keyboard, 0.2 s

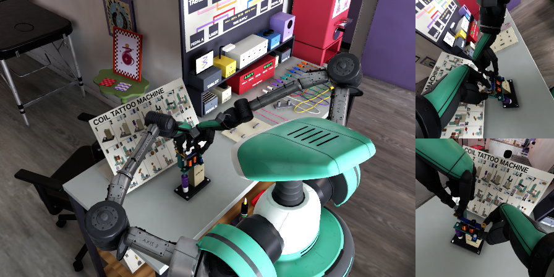R -31 889 992, -31 90 -31, -77 -4 64, 3, tips 15 34 125, 16 59 126, 7 45 62, -10 43 56, -22 42 51. L -80 839 935, 2 100 2, -39 3 -92, 0, tips 6 -37 124, 24 -56 126, 6 -45 70, -10 -42 62, -21 -41 56. Base. Camera 1950, 0 65 76, 100 0 0

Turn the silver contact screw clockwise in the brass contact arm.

R> x3 L> thumb -5 6 1 index 5 -6 1
